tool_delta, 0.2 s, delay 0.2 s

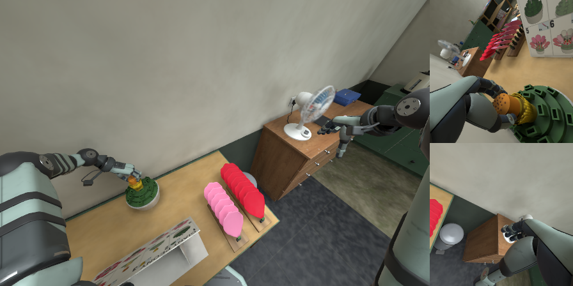R 346 304 305, 0 100 0, 3 0 100, 81, tips 13 -10 103, 18 89 104, 3 90 105, -11 90 102. L -394 608 358, 0 100 0, -98 0 -20, 31, tips 11 -20 104, 20 -64 106, 4 -64 106, -9 -36 47. Base. Camera 825, 0 71 71, 100 0 0

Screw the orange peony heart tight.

R499499500500500500500 L502497499499501423505t502502500i500495500m500496500r500500500 B500500500
